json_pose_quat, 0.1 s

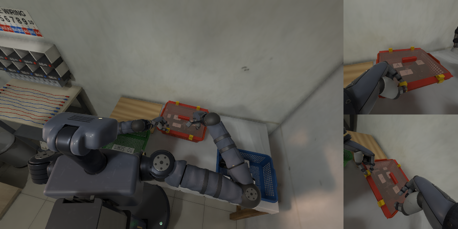R 358 -410 992, 0 0 -100, 98 21 0, 10, tips 15 29 125, 15 64 126, 6 44 74, -10 40 66, -21 39 60. L 410 -244 877, -15 -63 -76, -96 28 -4, 1, tips 16 -34 125, 16 -56 126, 6 -45 63, -10 -43 56, -22 -42 51. Base. Camera -150 -250 1780, 60 -2 -80, -1 -100 2
{"right": {"position": [0.358, -0.410, 0.992], "rotation": [0.001, 0.630, 0.777, 0.002], "gripper": 0.010, "thumb": [0.015, 0.029, 0.125], "index": [0.015, 0.064, 0.126], "middle": [0.006, 0.044, 0.074], "ring": [-0.010, 0.040, 0.066], "little": [-0.021, 0.039, 0.060]}, "left": {"position": [0.410, -0.244, 0.877], "rotation": [0.265, 0.558, -0.754, 0.223], "gripper": 0.001, "thumb": [0.016, -0.034, 0.125], "index": [0.016, -0.056, 0.126], "middle": [0.006, -0.045, 0.063], "ring": [-0.010, -0.043, 0.056], "little": [-0.022, -0.042, 0.051]}, "base": [0.000, 0.000, 0.000]}

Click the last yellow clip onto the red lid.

{"right": {"index": [0.015, 0.065, 0.125], "ring": [-0.010, 0.040, 0.065]}, "left": {"position": [0.412, -0.244, 0.877], "rotation": [0.264, 0.558, -0.753, 0.227], "gripper": 0.000, "thumb": [0.019, -0.053, 0.118], "index": [0.019, -0.039, 0.119], "ring": [-0.010, -0.044, 0.056], "little": [-0.021, -0.041, 0.051]}}
